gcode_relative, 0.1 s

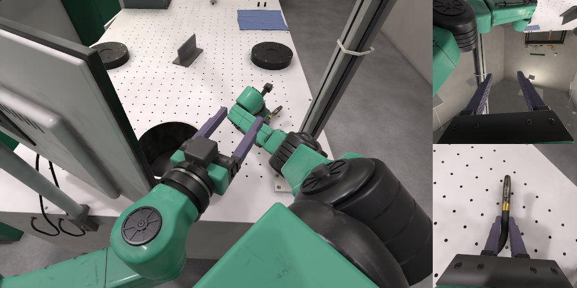R 437 -622 26, 2 -57 -82, -100 -4 0, 17. L 280 -263 395, 31 -95 -7, 94 32 -11, 56. Camera 110 -55 664, 46 -42 -79, -67 -74 0

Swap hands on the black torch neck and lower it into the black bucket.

T1 G91 G1 X5.5 Y8.2 Z8.4 A0.7 B-2.1 C1.4 S0.0
T2 G91 G1 X-0.6 Y0.8 Z0.3
